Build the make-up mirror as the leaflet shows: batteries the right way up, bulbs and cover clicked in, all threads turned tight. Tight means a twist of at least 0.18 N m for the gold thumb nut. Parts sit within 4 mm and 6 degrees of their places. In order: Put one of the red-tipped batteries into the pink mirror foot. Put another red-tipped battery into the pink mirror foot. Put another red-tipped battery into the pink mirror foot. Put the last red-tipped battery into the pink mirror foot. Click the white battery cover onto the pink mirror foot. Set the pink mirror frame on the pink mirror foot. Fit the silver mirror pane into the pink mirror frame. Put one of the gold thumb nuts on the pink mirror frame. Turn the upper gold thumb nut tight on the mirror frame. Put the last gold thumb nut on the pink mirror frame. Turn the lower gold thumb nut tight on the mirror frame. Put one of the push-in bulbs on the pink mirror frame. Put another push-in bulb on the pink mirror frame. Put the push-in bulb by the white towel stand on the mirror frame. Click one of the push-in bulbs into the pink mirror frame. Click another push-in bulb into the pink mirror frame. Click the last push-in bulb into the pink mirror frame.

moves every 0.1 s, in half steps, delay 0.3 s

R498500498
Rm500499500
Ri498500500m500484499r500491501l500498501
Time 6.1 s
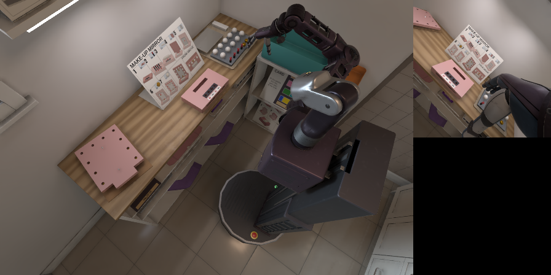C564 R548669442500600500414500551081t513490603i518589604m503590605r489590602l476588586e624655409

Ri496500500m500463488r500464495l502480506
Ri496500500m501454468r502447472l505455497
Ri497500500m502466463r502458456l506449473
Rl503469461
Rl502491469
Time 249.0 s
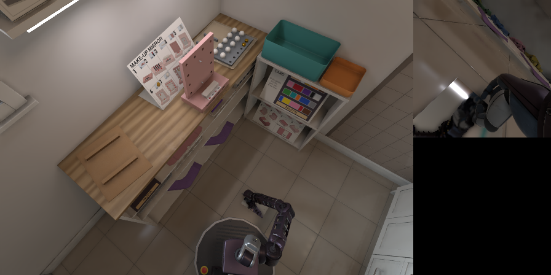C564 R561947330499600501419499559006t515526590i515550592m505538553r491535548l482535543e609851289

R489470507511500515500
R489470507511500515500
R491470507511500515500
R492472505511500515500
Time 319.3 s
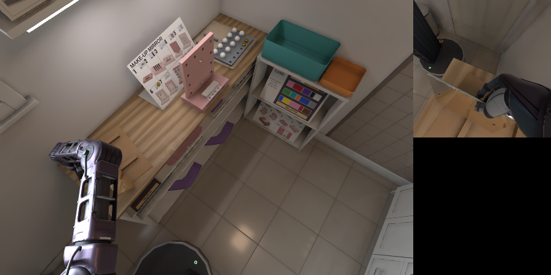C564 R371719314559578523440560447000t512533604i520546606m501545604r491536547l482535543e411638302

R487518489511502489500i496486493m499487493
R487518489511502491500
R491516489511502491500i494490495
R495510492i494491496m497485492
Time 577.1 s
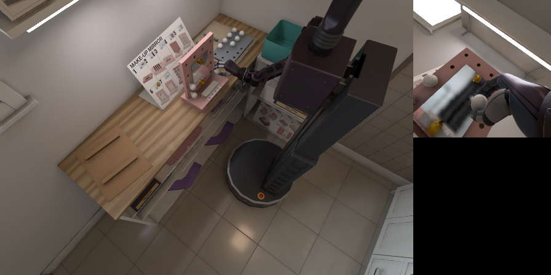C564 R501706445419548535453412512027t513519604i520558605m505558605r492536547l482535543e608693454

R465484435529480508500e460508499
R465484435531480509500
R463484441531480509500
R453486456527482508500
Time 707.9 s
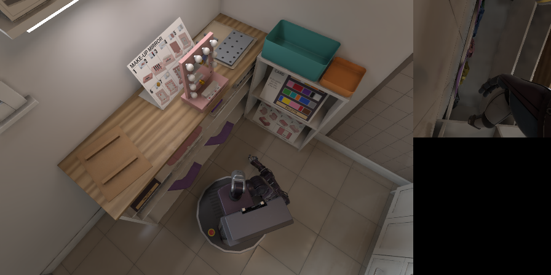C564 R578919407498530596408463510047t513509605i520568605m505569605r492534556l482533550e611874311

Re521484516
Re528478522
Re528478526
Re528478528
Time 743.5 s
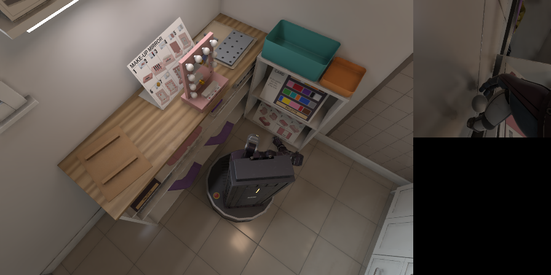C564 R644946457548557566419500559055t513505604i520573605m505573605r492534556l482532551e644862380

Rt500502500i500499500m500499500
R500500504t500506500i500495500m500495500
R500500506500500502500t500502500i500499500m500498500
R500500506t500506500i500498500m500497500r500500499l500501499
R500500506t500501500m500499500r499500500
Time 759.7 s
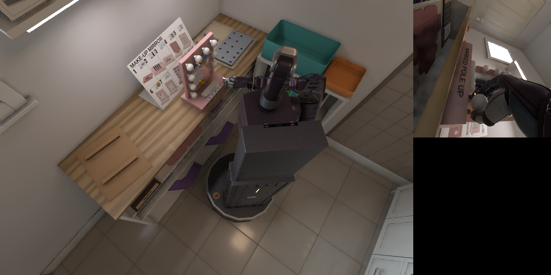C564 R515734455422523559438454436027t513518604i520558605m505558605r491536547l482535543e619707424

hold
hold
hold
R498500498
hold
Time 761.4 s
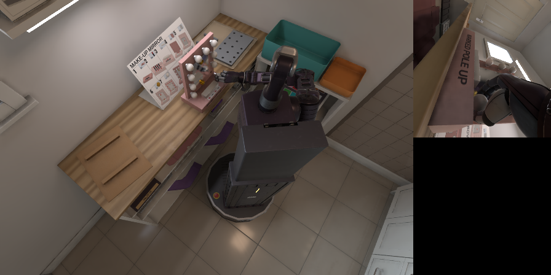C564 R504733463421521557440454434027t513518604i520558605m505558605r491536547l482535543e608707430

hold
R492500505502502500500t501512498i499493498m500494498
R483502513502502502500t502514498i499492498m500493498
R481502514t502515497
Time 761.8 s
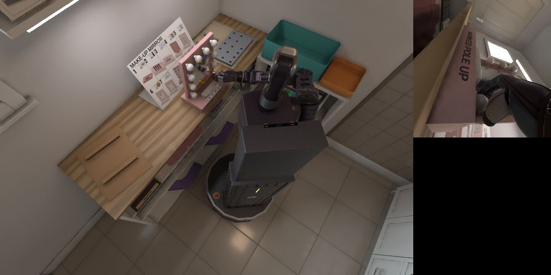C564 R503733464421521557440454434027t512518604i520558605m505558605r491536547l482535543e607707430

R483500511
R490498505
hold
Rt501508498i500496500m500495499
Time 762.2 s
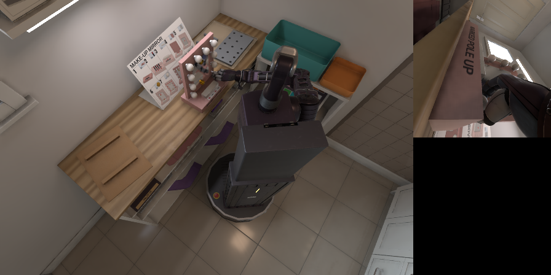C564 R500733467421520558440454434026t512519605i520558605m505557605r491536547l482535543e603707431

Ri500497500
Rt500504499i500497499m500496499
Rt499495503i501500501m500499502r500498509l501497507
Ri501501502
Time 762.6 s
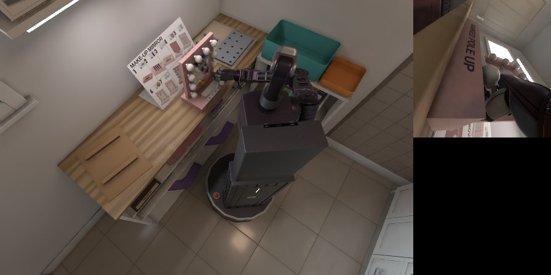C564 R499733467421520558440454435001t514535601i519549604m505549603r491536547l482535543e603707431

Rt499496503i500500502m500499502
Rt499501502i500497501m500496501r500500502l500500502
Rt500503501i500495500m500495500
Rt500505500i500494500m500495500
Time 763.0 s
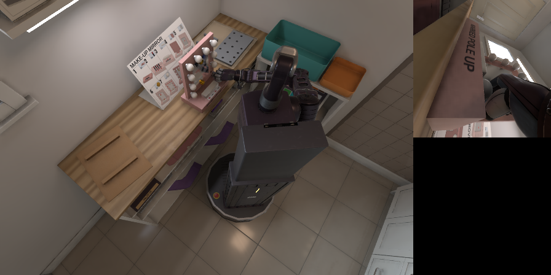C564 R499733467421520558440454435005t513531604i520549605m505548605r491534555l482532550e603707431

Rt500505498i499497499m500498499
Rt501510497i499495498m500496498r500500498l500500498
R498494500t501507498i499496498m500497498l501500498
R498486500t501507497i500498498r500500497l501500498
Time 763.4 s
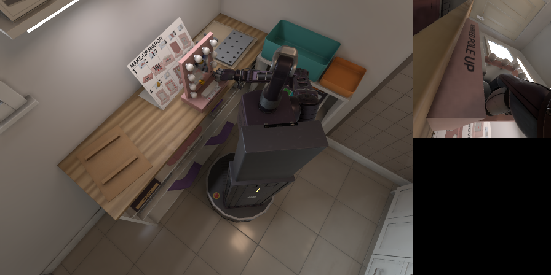C564 R499733467421520558440454435000t513535605i520545606m505543605r491534556l482532550e603707431

R500478498i500499498l501500498
R502474494t501510496i499497498m499495498r500500498l500500498
R511474487t501512496i499495497m499494497r500500498l500500498
R522474480t501512496
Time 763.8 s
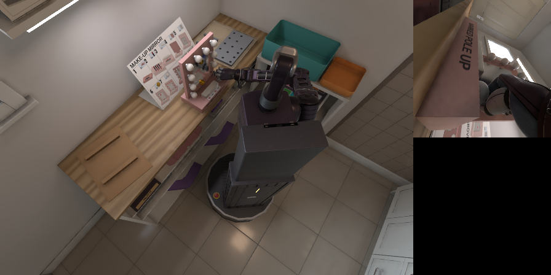C564 R499730467421520558440454435000t513536604i520542606m506542605r491534553l483532548e604706432

R528470474t501504499i499500500m500500499
R532464473t500488501i501512501m500514501r500500502l500500501
R530464474t500476501i501519501m501521501r500500502l500500504
R524468480t500476500i500519500m500521500l500501503
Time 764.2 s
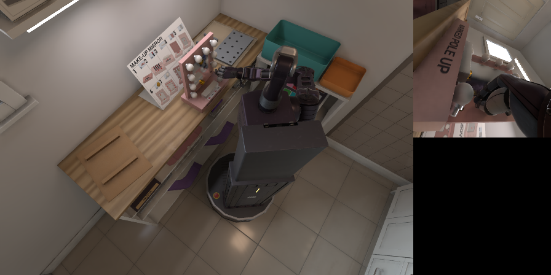C564 R504725464421520558440454435000t513538604i520543605m505542605r492534551l482533546e610704430

R511478487t500484500i499514500r500500502l500500502
Rl500500501
Rm500502500r500500502
hold
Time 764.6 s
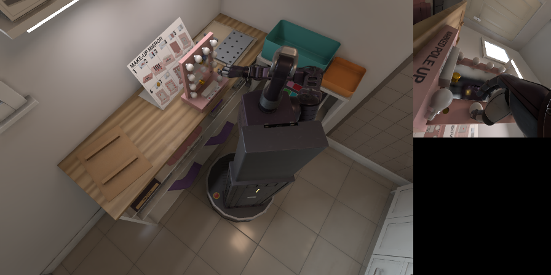C564 R509718459421520558440454435037t513514604i520564606m505565605r492534553l482533549e618701428

R500498498
R513486489
R526472478
R539458467
R545452462
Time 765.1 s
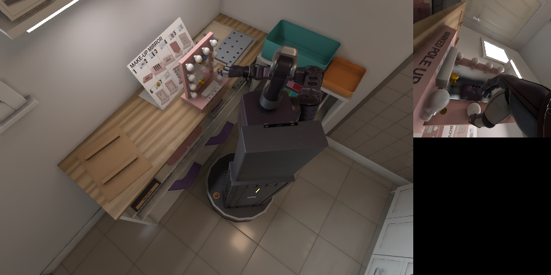C564 R509718459421520558440454435042t513512605i520566606m505567605r492534555l482533550e619701428

R539456467
R528468476
R513484487
R502494494
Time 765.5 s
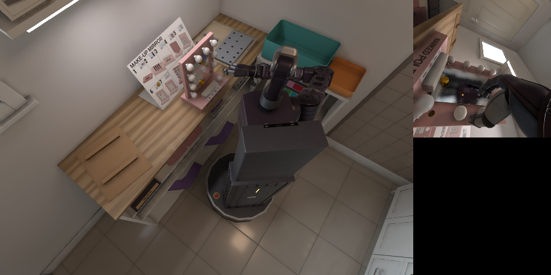C564 R518709453421520558440454435042t513512605i520566606m505567605r492534555l482533550e629696423

R498498498
hold
hold
B495504507
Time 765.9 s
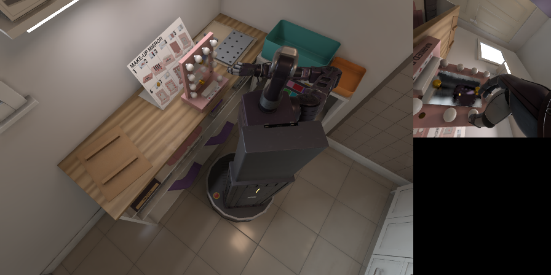C564 R521706450421520558440454435042t513512605i520566606m505567605r492534555l482533550e632695421

B487512522
B477520538
B468526551
B461531561
B458534567
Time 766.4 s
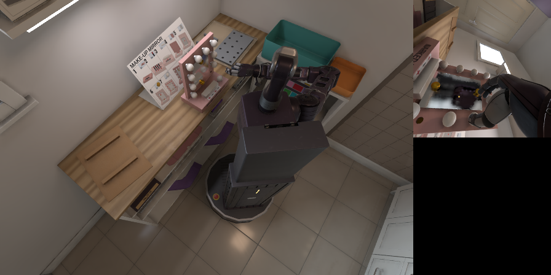C564 R514706446419520555443454432042t513512605i520566606m505567605r492534555l482533550e622695421

B457535569
B459533566
B464529557
B471524547
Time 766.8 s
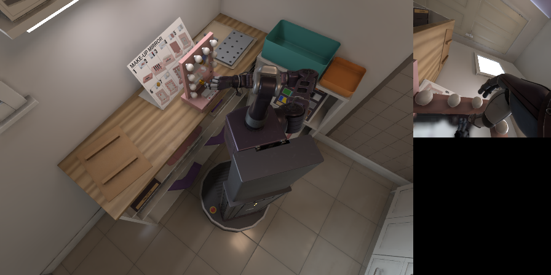C564 R483706419410520538457454423042t513512605i520566606m505567605r492534555l482533550e594695416

B480516533
B490508516
hold
hold
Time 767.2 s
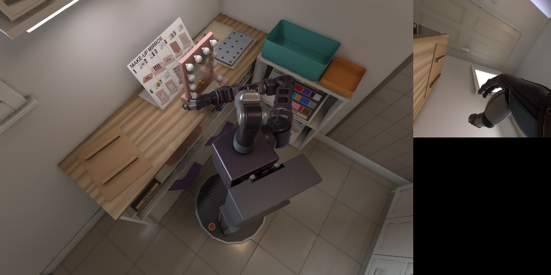C564 R462706392405520523470454416042t513512605i520566606m505567605r492534555l482533550e574695408

hold
hold
hold
hold
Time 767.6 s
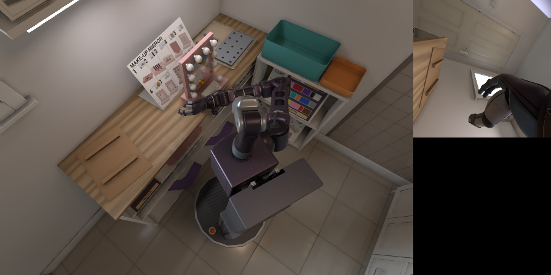C564 R460706391405520522471454416042t513512605i520566606m505567605r492534555l482533550e573695408

hold
R511504513498512498500t500499500i500501500m500501500
R522508528497526494500
R531512535495534492500
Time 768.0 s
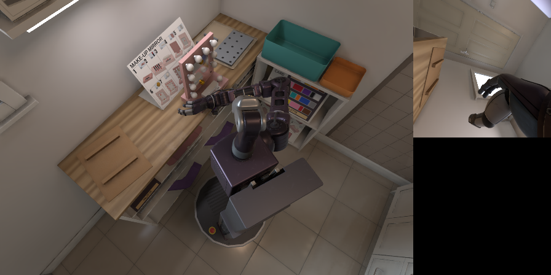C564 R460706390405520522471454416042t513512605i520566606m505567605r492534555l482533550e573695408

R533512537495534492500
R533514539495536492500
R533514541495536492500
R533514541495536492500
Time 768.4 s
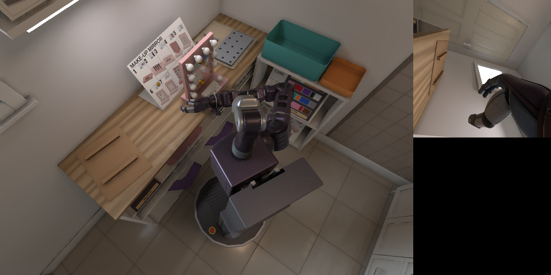C564 R466708398413526541452453426044t513511605i520567606m505567605r492534555l482533550e582705400

R533514543495538492500
R533514543495538492500
R531512543495538492500
R531512543495538492500
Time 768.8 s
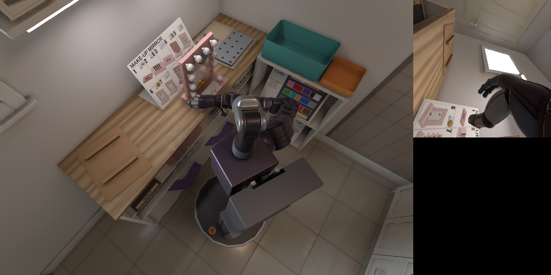C564 R473711406426533558433454441044t513511605i520567606m505568605r492534555l482533550e586719388

R531514543495538490500
R531514543495538490500
R529512542495538492500
R529512542497536492500
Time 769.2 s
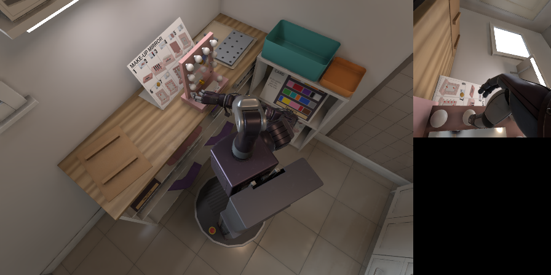C564 R481714417446540574417457463044t513511605i520567606m505568605r492534555l482533550e585728379

R529512542497538492500
R529512542495538492500
R528512544495538492500
R528512544495536492500
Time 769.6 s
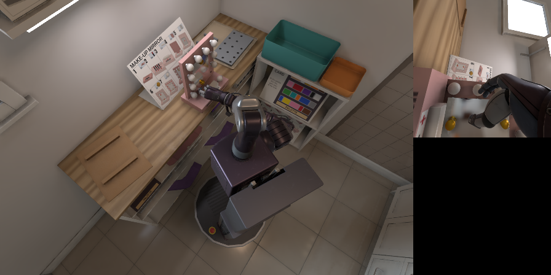C564 R489718426471546584408463488044t513511605i520567606m505568605r492534555l482533550e580734375

R526514544495536492500
R526514544495538490500
R528512546495538490500
R528512546495536492500
